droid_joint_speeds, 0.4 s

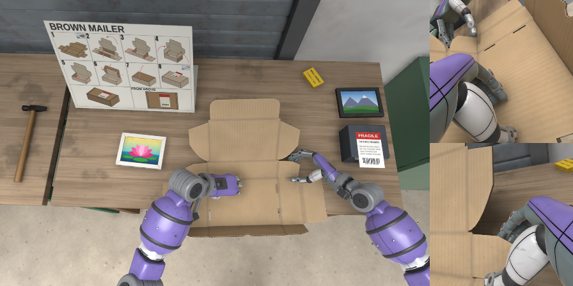R joints 79 43 -59 78 93 -31 28, 636 -115 884, 0 77 -64, 100 0 0, 49, tips 15 15 125, 21 79 125, 4 79 125, -13 80 121. L joints 78 28 -41 78 77 -82 -50, 563 107 868, 0 2 -100, -17 98 2, 40, tips 15 -19 124, 21 -74 125, 4 -75 125, -13 -75 121. Torso joints 412. Base. Camera 444 139 1784, 30 0 -95, -1 -100 0

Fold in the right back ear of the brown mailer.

[-0.08, 0.28, -0.03, 0.50, -0.23, 0.06, 0.38, 0.49, 0.000, 0.000, 0.000, 0.000, 0.000, 0.000, 0.000, 0.000, 0.000, 0.000, 0.000, 0.000, 0.00, 0.00, 0.00, 0.00, 0.00, 0.00, 0.00, 0.51, 0.000, 0.000, 0.000, -0.002, -0.002, 0.002, 0.000, 0.000, 0.000, 0.000, 0.000, 0.000, 0.000, 0.000, 0.000, 0.000]
